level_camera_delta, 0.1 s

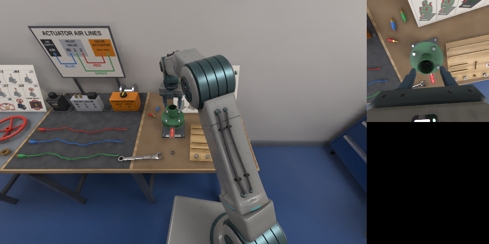R -56 537 590, 0 100 0, 99 0 -16, 62. Base. Camera 741, 0 75 66, 100 0 0

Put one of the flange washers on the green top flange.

R516497475500488500500 B500500500
